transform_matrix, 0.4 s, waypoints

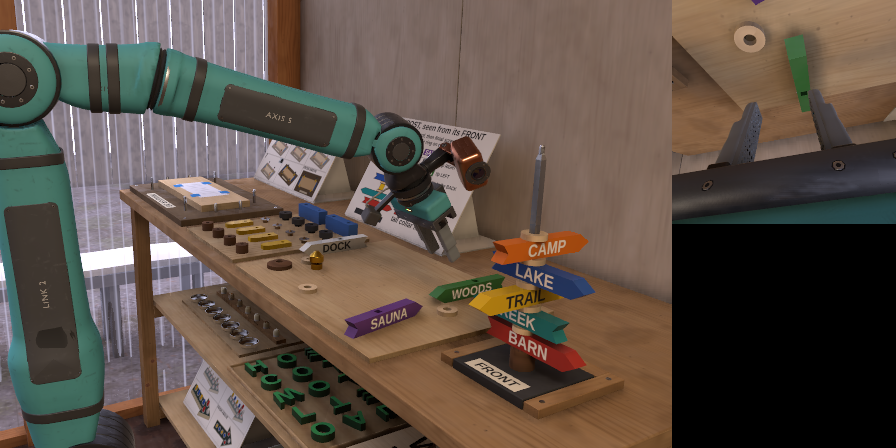R 630 -193 937, 50 -8 -86, 15 99 0, 46. Camera -241 -982 1288, 61 75 -26, 78 -62 1
matrix: -0.850 0.148 0.505 0.630 0.126 0.989 -0.078 -0.193 -0.511 -0.003 -0.860 0.937; gripper: 0.046

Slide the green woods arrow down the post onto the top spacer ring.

matrix: -0.859 0.126 0.496 0.688 0.109 0.992 -0.064 -0.179 -0.500 -0.001 -0.866 0.860
